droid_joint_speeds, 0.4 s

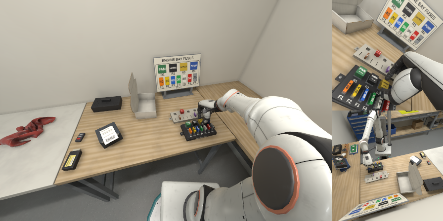R joints 19 -9 129 26 39 -68, 524 -62 83, -1 0 -100, 97 24 -1, 16, tips 22 40 176, 21 91 178, 10 63 90, -15 60 80, -31 59 73. Torso joints 430. Base. Camera 23 159 641, 72 2 -69, 3 -100 0

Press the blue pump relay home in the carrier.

[0.27, 0.01, -0.14, 0.27, 0.49, -0.78, 0.84, 0.000, 0.005, 0.000, 0.001, 0.000, -0.001, 0.000, -0.003, 0.018, 0.001, -0.002, 0.014, 0.000, -0.004, 0.014, 0.000, 0.000, 0.000, 0.000]
